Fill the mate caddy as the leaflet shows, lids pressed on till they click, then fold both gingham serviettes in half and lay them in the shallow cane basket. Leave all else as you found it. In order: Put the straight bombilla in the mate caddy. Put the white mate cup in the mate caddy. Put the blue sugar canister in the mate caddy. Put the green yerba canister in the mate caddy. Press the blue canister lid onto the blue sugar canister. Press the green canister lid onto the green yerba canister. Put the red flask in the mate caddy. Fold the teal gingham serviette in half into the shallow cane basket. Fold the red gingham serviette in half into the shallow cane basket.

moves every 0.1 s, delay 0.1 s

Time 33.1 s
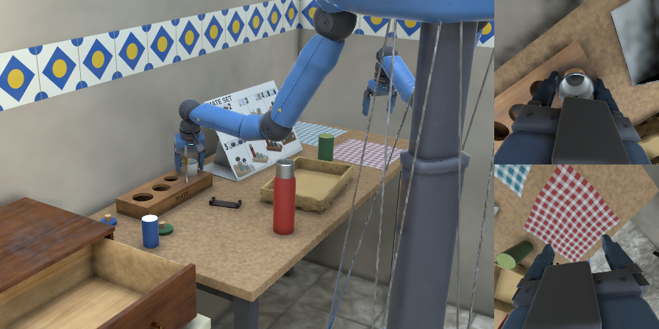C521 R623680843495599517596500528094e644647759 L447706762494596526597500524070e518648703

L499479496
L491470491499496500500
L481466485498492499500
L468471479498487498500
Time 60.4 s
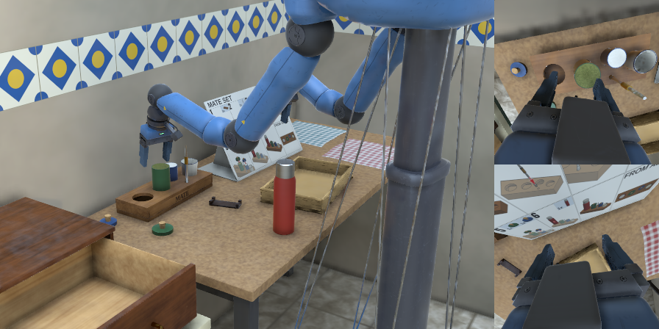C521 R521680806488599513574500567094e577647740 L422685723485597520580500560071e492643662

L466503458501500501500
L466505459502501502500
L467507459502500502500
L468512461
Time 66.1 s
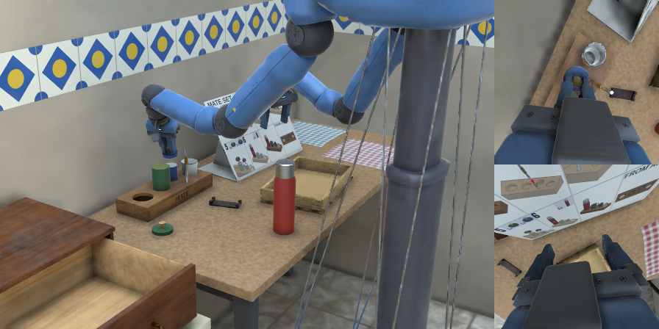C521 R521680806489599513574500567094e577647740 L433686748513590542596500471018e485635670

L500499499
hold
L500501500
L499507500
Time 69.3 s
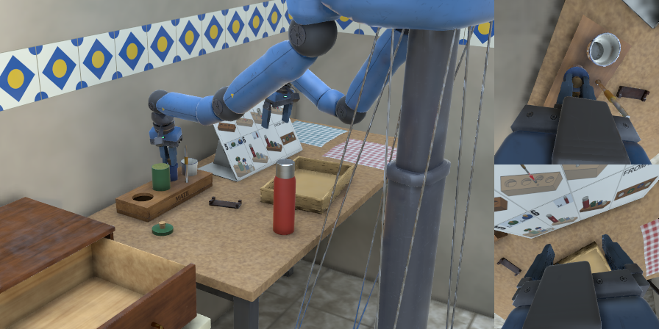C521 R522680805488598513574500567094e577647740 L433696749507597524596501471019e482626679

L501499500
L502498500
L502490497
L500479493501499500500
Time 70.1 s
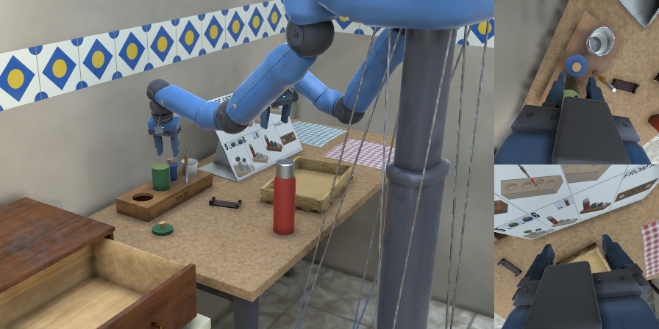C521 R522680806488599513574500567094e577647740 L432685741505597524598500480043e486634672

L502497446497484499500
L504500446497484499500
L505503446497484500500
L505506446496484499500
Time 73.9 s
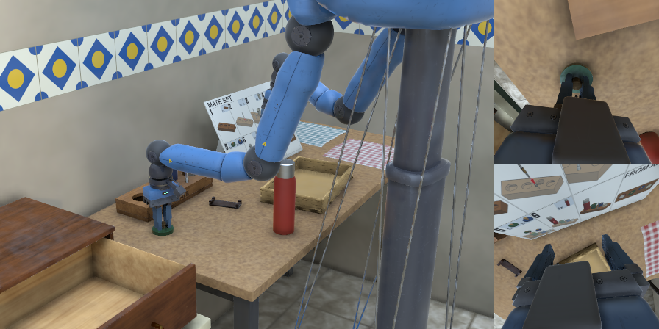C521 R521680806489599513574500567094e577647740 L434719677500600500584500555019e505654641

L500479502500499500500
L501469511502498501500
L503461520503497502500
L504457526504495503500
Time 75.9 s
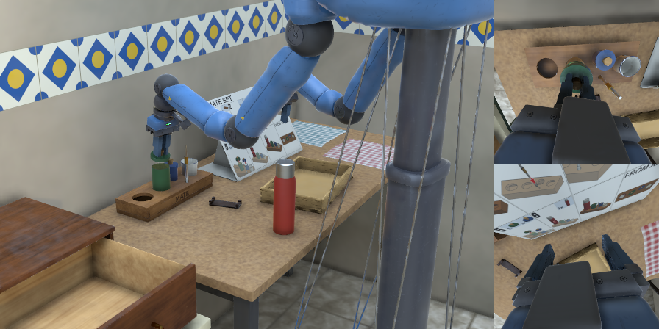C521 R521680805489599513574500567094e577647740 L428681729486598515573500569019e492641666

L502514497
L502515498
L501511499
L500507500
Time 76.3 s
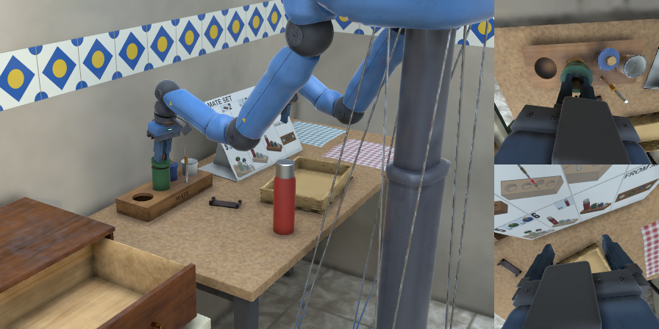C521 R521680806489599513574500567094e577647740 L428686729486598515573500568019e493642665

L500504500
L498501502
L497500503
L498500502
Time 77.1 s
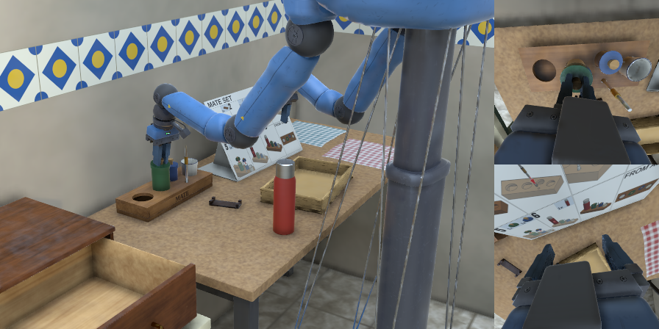C521 R521680805488599513574500567094e577647740 L427689730488599512573500568019e491640667

L500504500491500492500
L500505500495500495500
L501507499
L502510498
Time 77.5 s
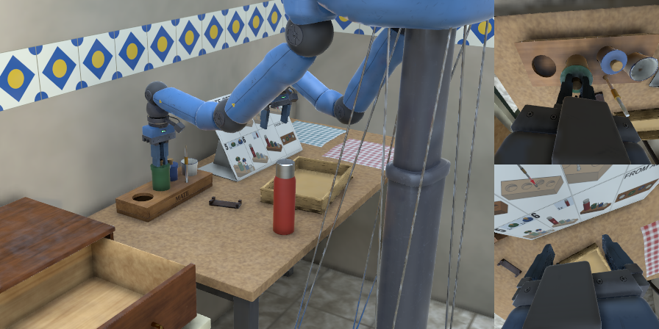C521 R521680806488599513574500567094e577647740 L427690730500600500573500568019e484631674

L501512498
hold
hold
R498500493500497501482 L501505499499500499513
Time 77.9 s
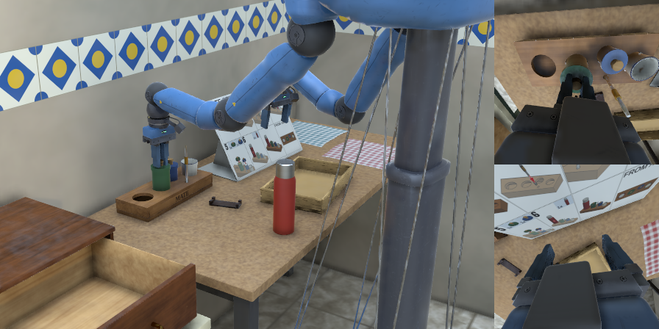C521 R522680805488598513574500567094e577647740 L427691730499600501573500568019e484631674

R498498483500493503500 L501500499
R499495471500489504500
R500493462499485506500 L501498499
R501493457499483507500 L501492499
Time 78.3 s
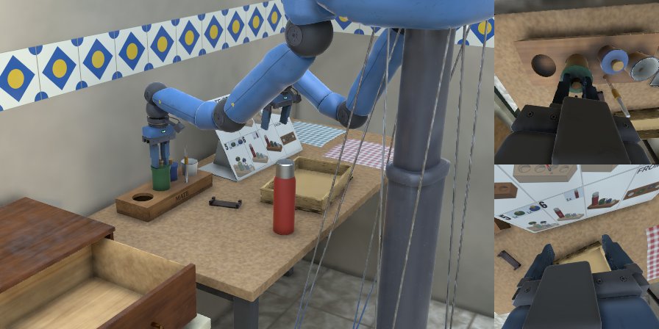C521 R521679798483598512567503574094e581650735 L427691730500600500573500568031e484632674

R502493457499483507500 L501484500
R501493457499483507500 L500481500
R500494457499483507500 L500484500
R500494456499483507500 L499491500
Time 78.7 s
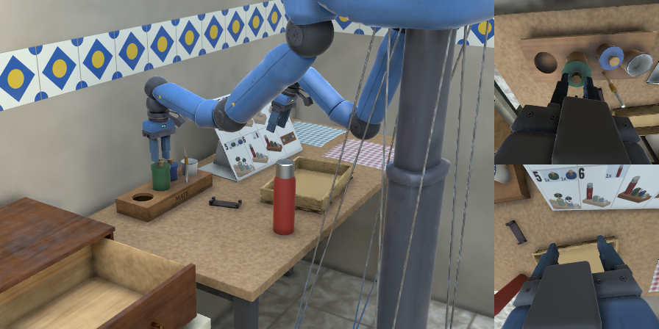C521 R521676779470595505544509589076e588655724 L427685729500600500573500568032e484632674

R500493456499483507500 L500497500
R501493456499483507500
R502493456499483507500
R502493456499483507500
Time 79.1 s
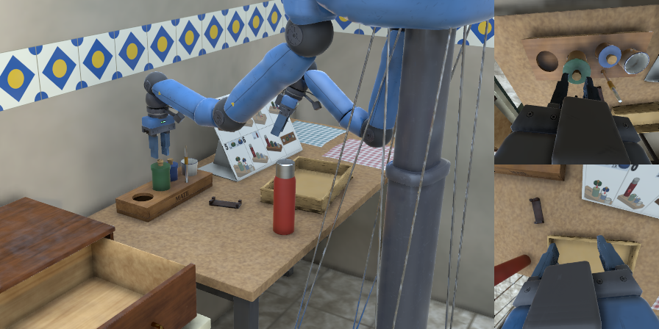C521 R521673759460592495518513597076e596658715 L427683730500600500573500568032e484631674

R501493456499483507500
R501493456499483507500
R501493456499483507500
R502492456499483507500
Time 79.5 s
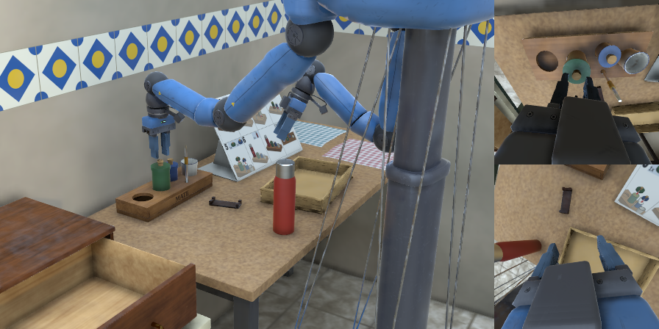C521 R522670739454587483491514599076e604659707 L427683730500600500573500568032e484631674

R502492456499483507500
R502493456499483507500
R502493456499482507500
R503492456499482507500
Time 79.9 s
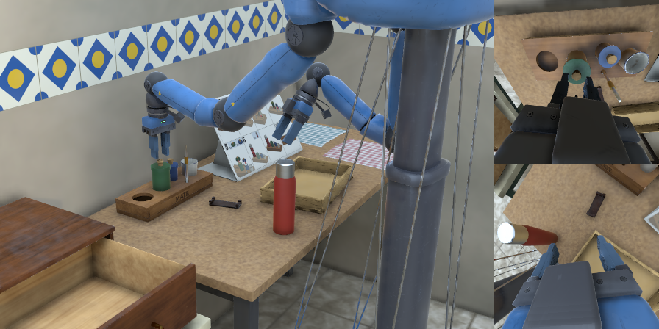C521 R522667720451582470464512592076e611659703 L427683730500600500573500568032e484631674

R503492456499483507500
R503493456499483507500
R503493456499483507500
R503492457499484507500
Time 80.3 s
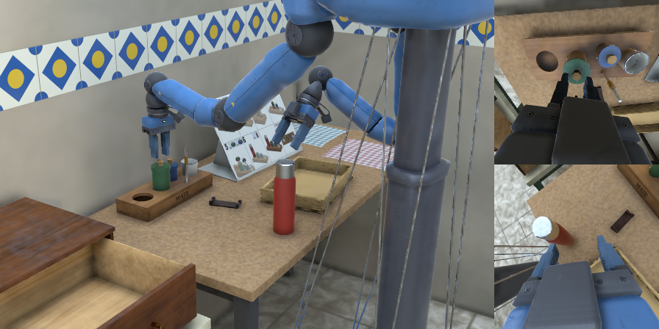C521 R524663697453576455437507577076e618658702 L427683730500600500573500568032e484631674

R503493460499484507500
R502495468499487505500
R501496478500492503500
R500498489500496502500
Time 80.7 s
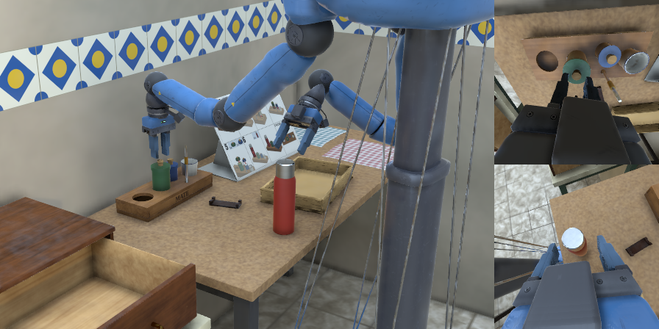C521 R525660682457572445422501563076e619658703 L427683730500600500573500568032e484631674

hold
R501500500
hold
R500501500
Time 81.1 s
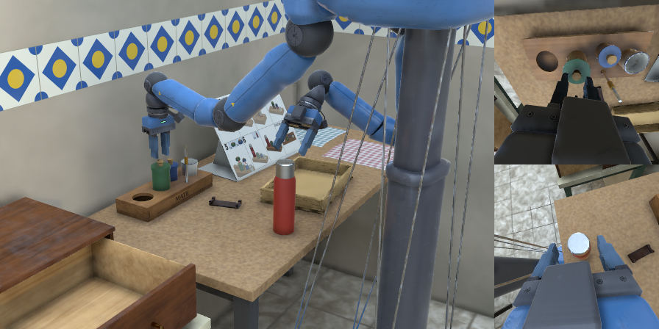C521 R525660679457571444420500560076e619658704 L427683730500600500573500568032e484631674

R497507497
R495515494
R493524491
R491529489
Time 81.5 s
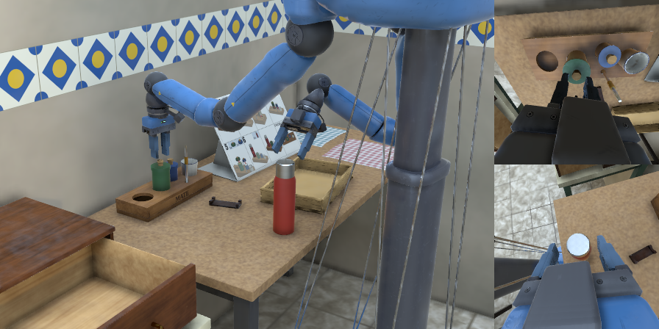C521 R524663678458571444420500560076e620658704 L427683730500600500573500568032e484631674

R492525491
R495518493
R497510496
hold
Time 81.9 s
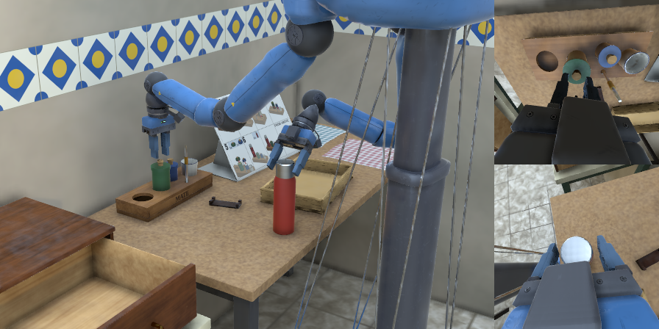C521 R520675674458571443420500560076e621658705 L427683730500600500573500568032e484631674

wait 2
R501499500500500500460
R501499500500500500460
R500500500500500500460
hold
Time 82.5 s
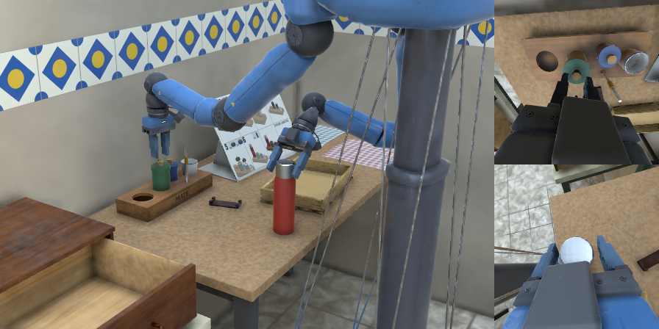C521 R520675674457571444420500560076e621658705 L427683730500600500573500568032e484631674

hold
R500500500500500500460
R500500500500500500490
R500500500500500500490
R500500500500500500490
hold
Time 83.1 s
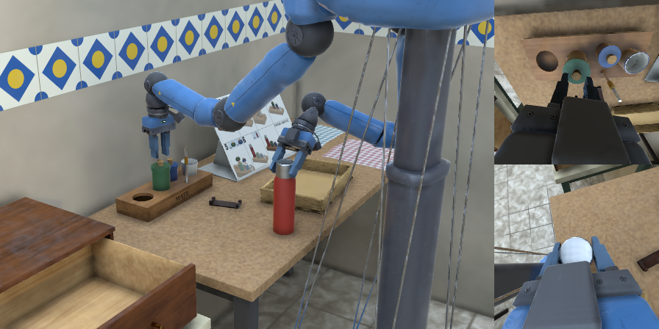C521 R520675674457571444420500560056e621658705 L427683730500600500573500568032e484631674

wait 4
R500490501 L503500496502499502500
R498480504 L507500492505498505500
R491472514500503500500 L512500485508497508500
R484469526500506500500 L515499479510496510500
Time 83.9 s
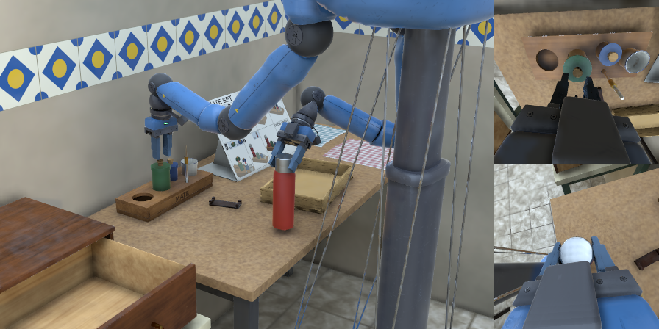C521 R519670676458571444420501561056e619658705 L429683727495600505571500570032e488636671

R480470535500507501500 L517499472511496511500
R477474540500508501500 L517500466511497512500
R476476541500508501500 L516505462511498513500
R475476541500508501500 L516510460511498512500
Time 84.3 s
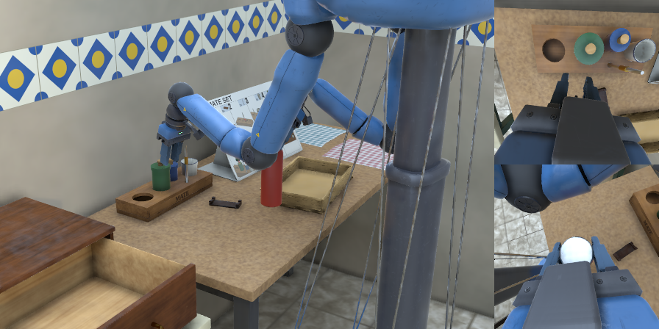C521 R510658692452571449428501569056e606659705 L437683714477595521568500574032e504651654

R474476541501508500500 L517518464511498512500
R472476539501509500500 L517524471510498512500
R469477536500509501500 L514522479507498509500
R465478532500509501500 L509516488505499506500
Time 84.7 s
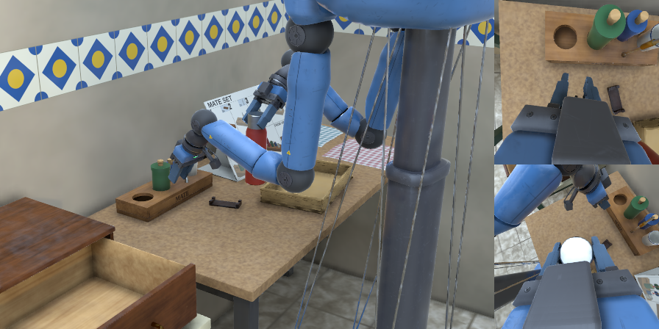C521 R498648709445571456437500578056e590657712 L444691699460585535565500576032e526659632

R460478526500509500500 L504509495
R456479521500509500500
R453482514500509501500
R451484507500509501500
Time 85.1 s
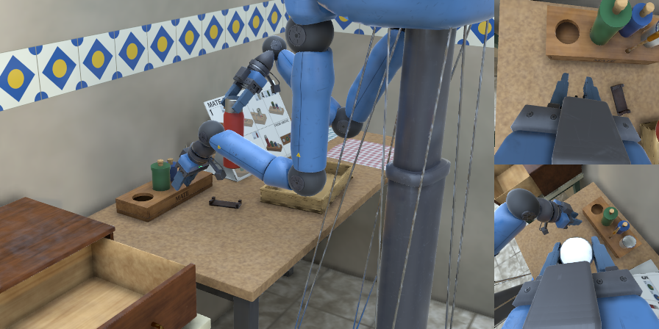C521 R480639721440571463448500585056e573651719 L445694697457582537565500576032e533659627

R451485501500508500500
R451486497500508500500
R450490494500508501500
R450493492500509501500
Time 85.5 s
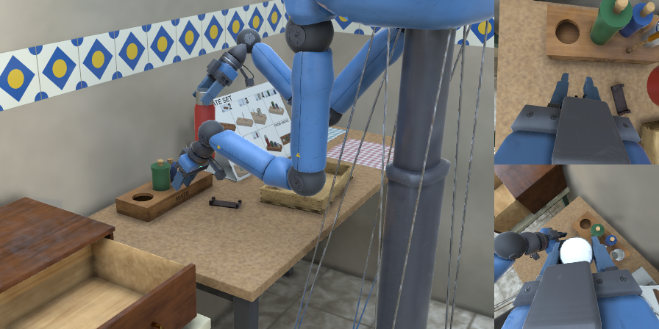C521 R457634721436571471459500591056e557643721 L445694697457582537565500576032e533659627

R450496489500510500500
R450498487500510500500
R451500486500511501500
R453503484500511501500
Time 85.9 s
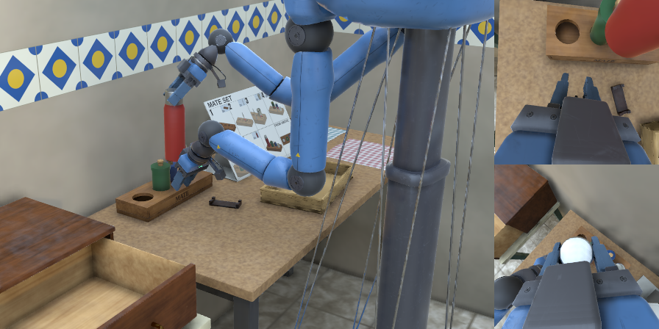C521 R434633717433571481473500596056e544633717 L445694697457582537565500576032e533659627

R455505483500511501500
R458506483500511501500
R468506485500509501500
R480504489500506501500
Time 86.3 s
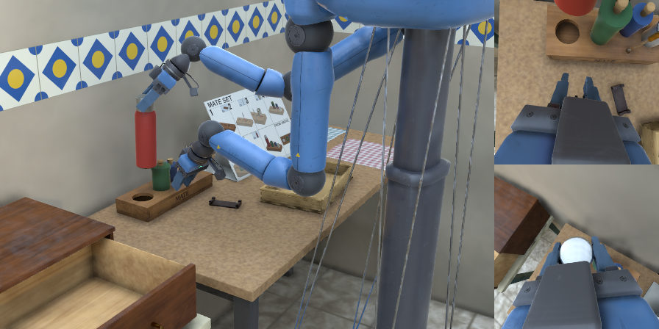C521 R414637711430571492489500599056e533620711 L445694697457582537565500576032e533659627

R491501494
hold
hold
hold
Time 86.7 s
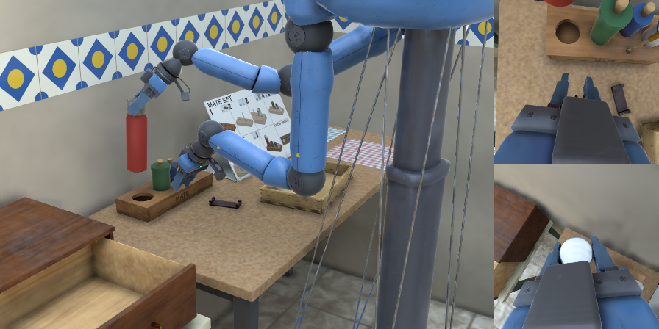C521 R410638709430571495493500600056e529616708 L445694697457582537565500576032e533659627

hold
hold
hold
R501497499
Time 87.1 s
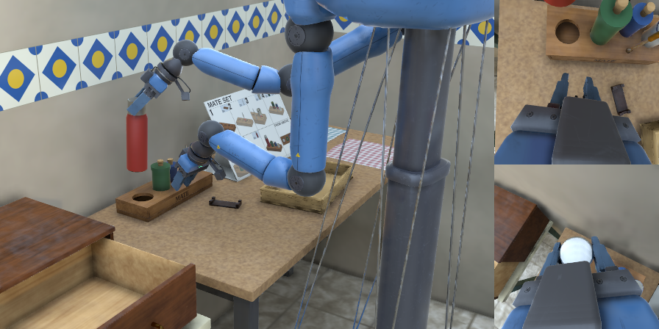C521 R410638709430571495493500600056e529616708 L445694697457582537565500576032e533659627

hold
hold
hold
R501500500 L501502499
R501506500e500508500 L501508499e501508499
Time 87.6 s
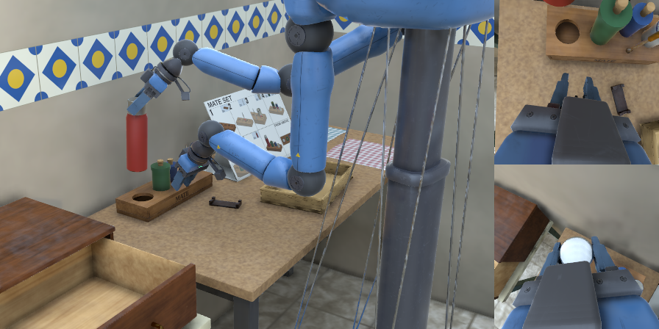C521 R410638709430571495493500600056e529616708 L445694697457582537565500576032e533659627

R501515500e500516500 L501516500e501517499
R501521500e500521500 L501522500e501521499
R500523500e501521500 L500524500e501520499
R501520499e500520500 L500521500e500519500
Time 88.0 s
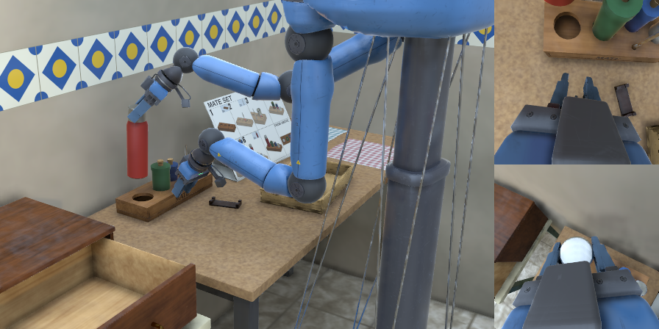C521 R410645709430571495493500600056e529622708 L445701697457582537565500576032e533665627

R501516499e500519500 L500517500e500519500
R502511500e499518500 L501513500e500520500
R502505500e499513500 L501507500e500515500
hold
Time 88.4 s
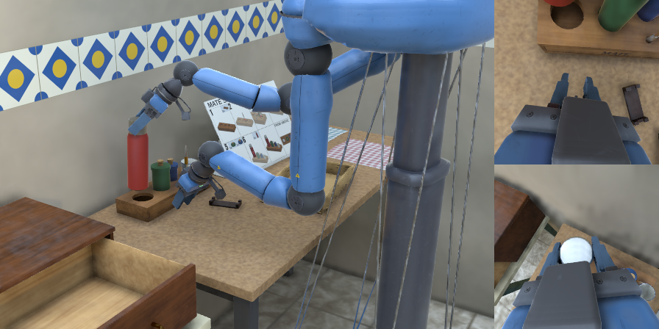C521 R410654709430571495493500600056e530630708 L445710697457582537565500576032e533674627

hold
hold
hold
R501501503500501500500
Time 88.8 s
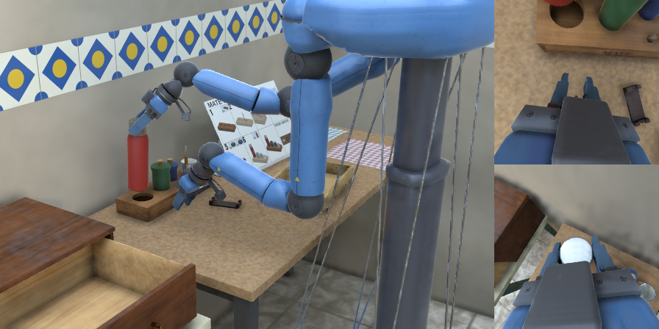C521 R410654709430571495493500600056e529632708 L445710697457582537565500576032e533675627

R502504506500502500500
R502508505
R502509502
R501505500
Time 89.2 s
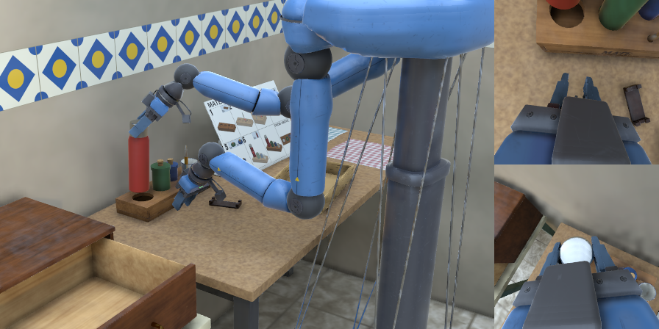C521 R410657710430571496495500600056e530633709 L445710697457582537565500576032e533675627

R501500500
hold
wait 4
R502498500
hold
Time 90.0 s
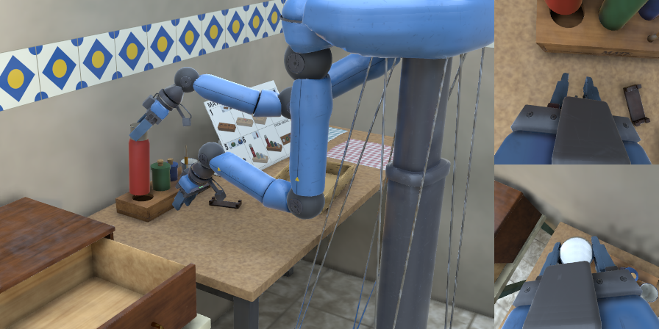C521 R411658711430571496495500600056e530633709 L445710697457582537565500576032e533675627

hold
hold
R500500500500500498500
R500503501500500496500
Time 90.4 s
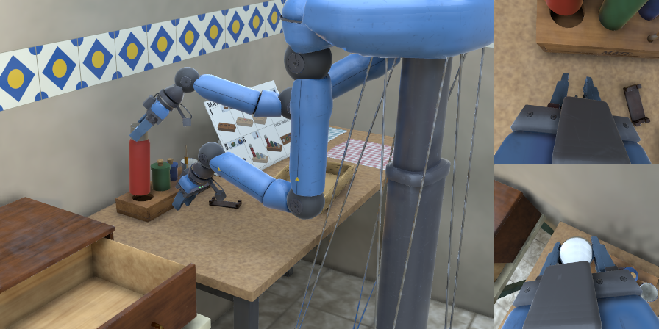C521 R411658711430571496495500600056e530633709 L445710697457582537565500576032e533675627

R501504501500500497500
R501505500500500498500
R501502500
R501499500
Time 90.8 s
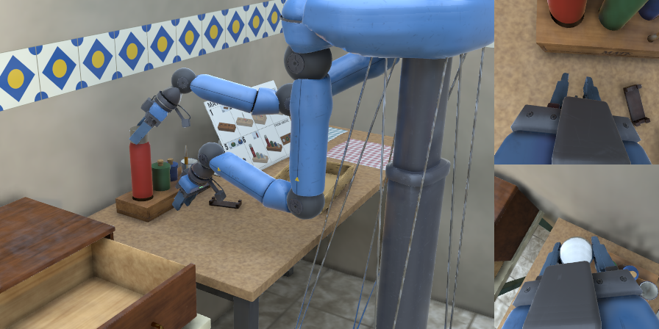C521 R410661711433575496495500600056e529630709 L445711697457582537565500576032e533675627

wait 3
R501499499
R501500498501500501500
R501502499
R501502500
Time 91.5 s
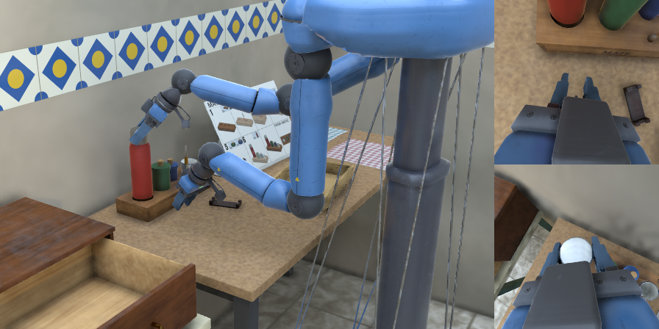C521 R410662711433574497495500600056e529631709 L445710697457582537565500576032e533675627

R501503500
R501503500
R501503500
R501503500
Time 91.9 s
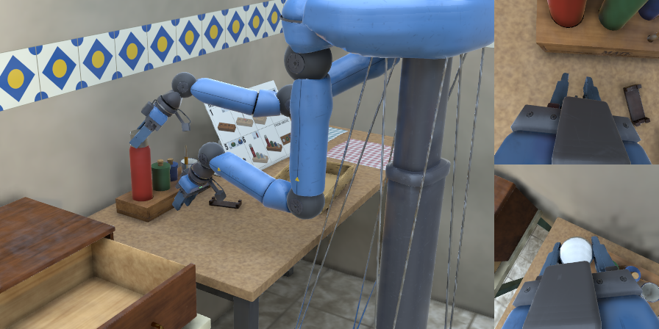C521 R410664711433574497495500600056e529631709 L445710697457582537565500576032e533675627

R501504499
R501503499
R501503500
R502504500
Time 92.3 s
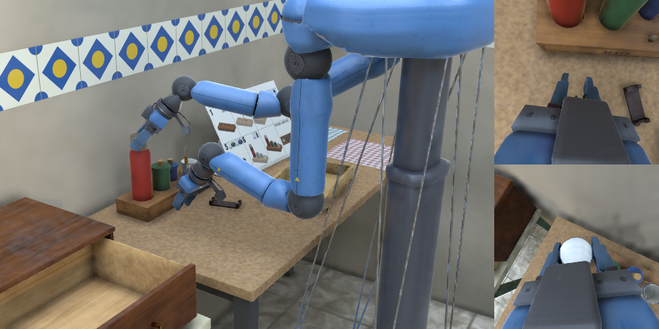C521 R410667711433574497495500600056e529632709 L445710697457582537565500576032e533675627

R502504500
R501503500
R501503500
R501503500
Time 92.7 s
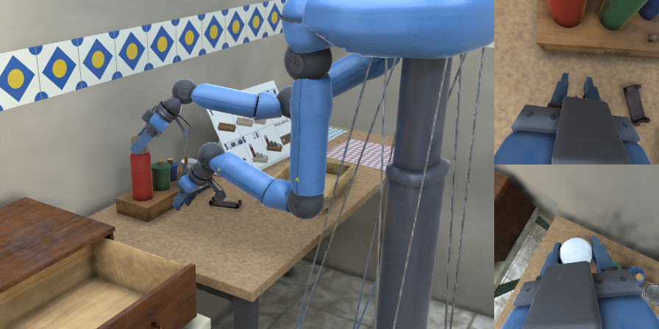C521 R410669711433574497495500600056e530632709 L445710697457582537565500576032e533675627

R501504499
R501504499
R501503500
R501503500
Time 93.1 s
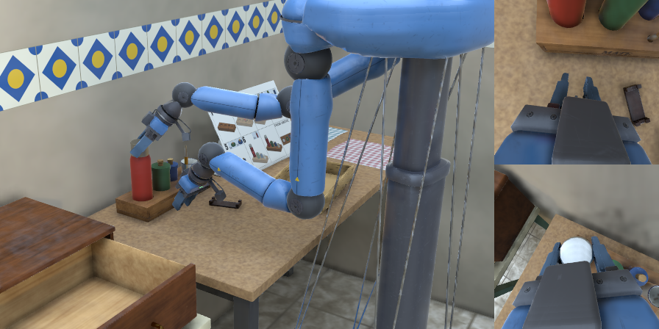C521 R410672711433574497495500600056e530632709 L445710697457582537565500576032e533675627

hold
hold
hold
R500499500500500500500
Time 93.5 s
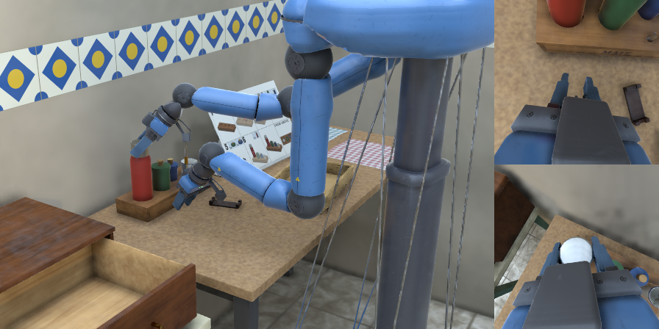C521 R410672711432574497495500600056e530632709 L445710697457582537565500576032e533675627

hold
hold
hold
R501498500
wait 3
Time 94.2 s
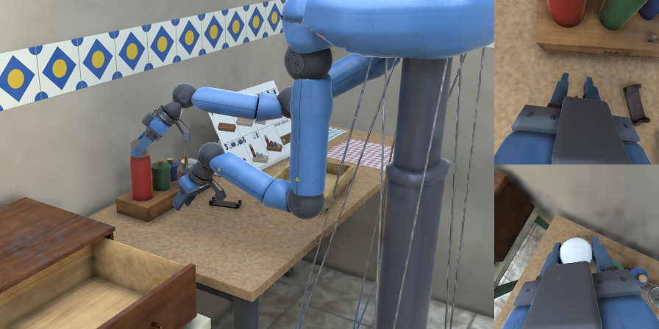C521 R410672711432574497495500600056e530632709 L445710697457582537565500576032e533675627

R501498500
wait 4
R500499500500500500510 L501499499500500500509
hold
hold
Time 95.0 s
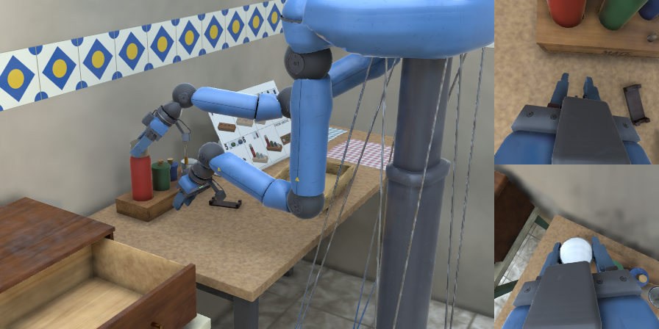C521 R410672711433574497495500600056e530632709 L445710697457582537565500576032e533675627

hold
hold
R501501500
L503499501499501500500
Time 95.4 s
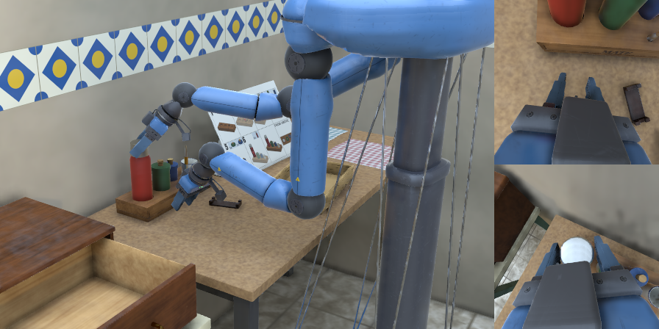C521 R410671711432574497495500600066e530632709 L446710697457582537565500576041e533675627

L512498502498504501500
R502496500 L520496502496508501500
R507489500 L525493504493511502500
R513481501501501499500 L525490505492514504500
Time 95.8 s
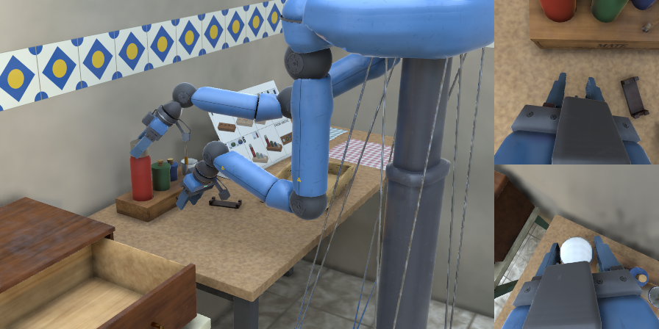C521 R411671711433574497495500600066e530633709 L450709698459583537570503572041e535675625

R521473504502501498500 L520488506492516505500
R532474508505502497500 L514487507493516506500
R543484515510504495500 L510486507493515507500
R551493518513504493500 L506485507493515508500
